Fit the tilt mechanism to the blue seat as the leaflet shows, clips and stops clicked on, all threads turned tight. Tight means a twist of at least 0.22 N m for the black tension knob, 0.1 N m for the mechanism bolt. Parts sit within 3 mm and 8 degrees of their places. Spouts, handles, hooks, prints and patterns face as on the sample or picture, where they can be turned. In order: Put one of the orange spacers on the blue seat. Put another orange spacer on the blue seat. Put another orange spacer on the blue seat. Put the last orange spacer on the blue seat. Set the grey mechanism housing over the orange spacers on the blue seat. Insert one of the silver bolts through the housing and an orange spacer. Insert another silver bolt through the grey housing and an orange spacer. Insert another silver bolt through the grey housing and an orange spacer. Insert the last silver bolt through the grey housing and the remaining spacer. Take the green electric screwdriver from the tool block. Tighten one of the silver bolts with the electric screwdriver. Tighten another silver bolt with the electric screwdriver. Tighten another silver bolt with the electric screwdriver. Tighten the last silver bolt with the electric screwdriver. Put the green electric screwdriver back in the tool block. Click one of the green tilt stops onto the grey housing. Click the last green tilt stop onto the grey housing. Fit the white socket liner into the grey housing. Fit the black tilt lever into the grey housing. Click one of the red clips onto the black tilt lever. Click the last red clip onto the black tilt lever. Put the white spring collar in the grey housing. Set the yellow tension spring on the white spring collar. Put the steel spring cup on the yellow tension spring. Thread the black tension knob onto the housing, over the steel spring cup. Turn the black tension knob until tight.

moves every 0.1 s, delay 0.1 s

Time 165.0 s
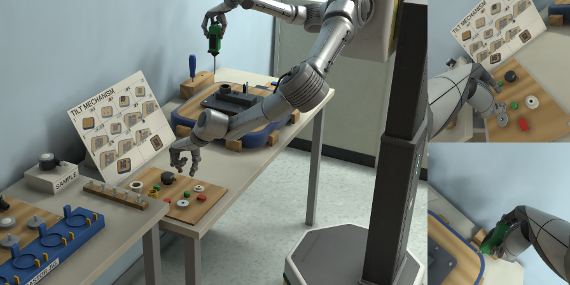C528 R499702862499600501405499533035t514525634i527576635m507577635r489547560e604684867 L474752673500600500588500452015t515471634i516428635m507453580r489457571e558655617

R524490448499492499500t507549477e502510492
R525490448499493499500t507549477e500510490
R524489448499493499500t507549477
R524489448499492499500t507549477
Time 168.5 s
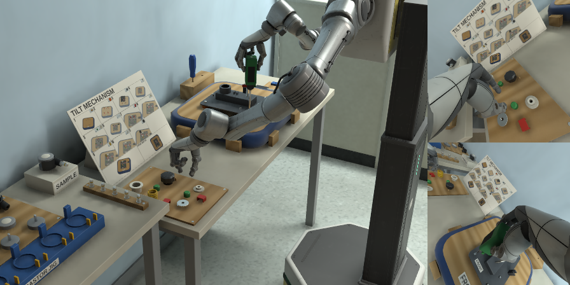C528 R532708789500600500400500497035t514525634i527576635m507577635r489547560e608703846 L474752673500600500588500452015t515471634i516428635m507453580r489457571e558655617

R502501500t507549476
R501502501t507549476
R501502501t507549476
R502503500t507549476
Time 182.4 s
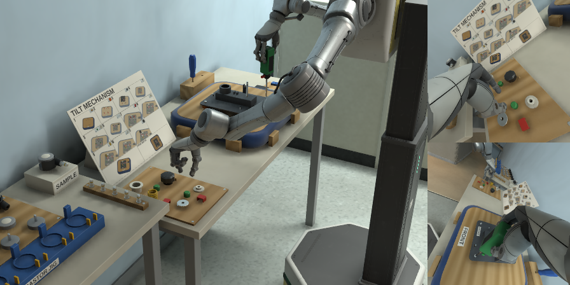C528 R550711821501600499425500434035t515526633i526577635m507577635r489547560e640687881 L475751672500600500588500452015t515471634i516428635m507453580r489457571e557655617

Rt506548478
Rt506548478
Rt506548478
R503512501499499499500t506548478
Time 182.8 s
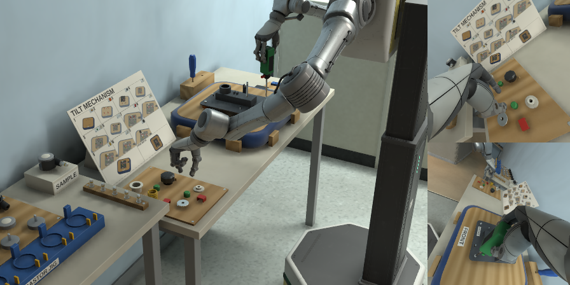C528 R550711821500600499425500434035t515526633i526577635m507577635r489547560e640687881 L475751672500600500588500452015t515471634i516428635m507453580r489457571e557655617

R502510501499497499500t506548478
R503508502500495499500t506548478
R503506502500495499500t506548478
R502505501499495500500t506548478
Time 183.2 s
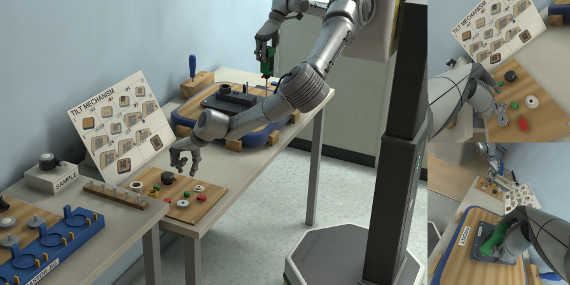C528 R550711822501600499429500430035t515526633i526576635m507577635r489547560e639686882 L475751673500600500588500452015t515471634i516428635m507453580r489457571e557655617

R502504501t506548478
R503500501500501500500t506548477
R503494501500506499500t506548477
R502491500500508500500t506548478
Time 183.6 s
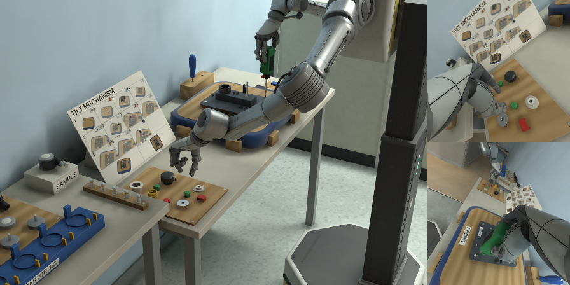C528 R550711822501600499430500429035t515525633i526576635m507577635r489547560e639685883 L474751673500600500588500452015t515471634i516428635m507453580r489457571e557655617

R502492500500506500500t506548478
Rt506548477
R501498500t506549477
Rt506549477
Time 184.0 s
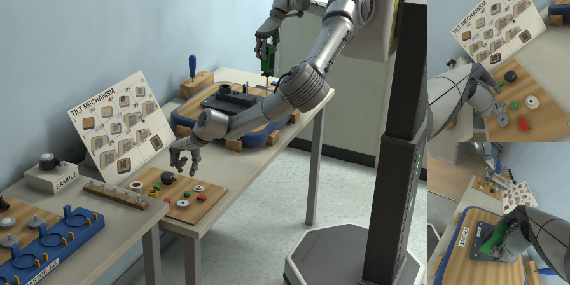C528 R550709822502600499425501434035t514525633i526576635m507577635r489547560e639685882 L475751673500600500588500452015t515471634i516428635m507453580r489457571e557655617

Rt506548477
Rt506548477
R502499500t506549477
Rt506549477
Rt506549477
Rt506548477
Rt506548477
Rt506549477
Rt506549477
Rt506549477
Rt506549477
Rt506549477
Rt506549477
R500500501t506549477
R499501502t506549477
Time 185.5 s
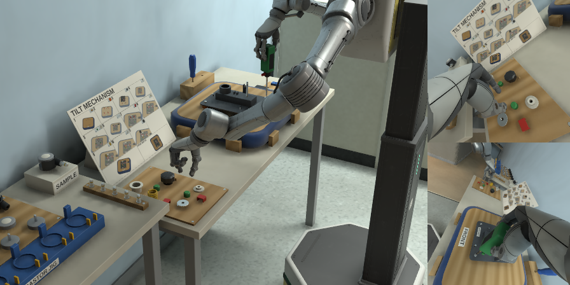C528 R550709822502600499425500434035t514525633i526576635m507577635r489547560e639685882 L474751673500600500588500452015t515471634i516428635m507453580r489457571e557655617

R500502501t506549477
R501502500t506549477
R502503500t506549477
R502503501t506549477
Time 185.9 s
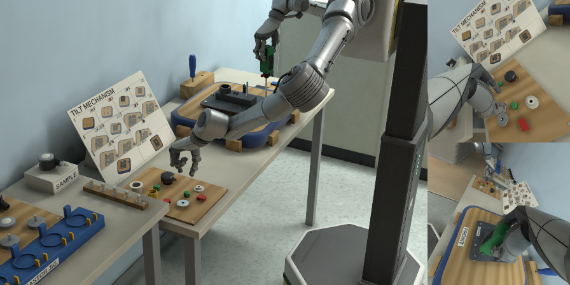C528 R550710822502600499425501434035t514525633i526576635m507577635r489547560e639686882 L474751673500600500588500452015t515471634i516428635m507453580r489457571e557655617

R501503501t506549477
R501504500t506548477
R502506500t506548477
R502507500t506548477
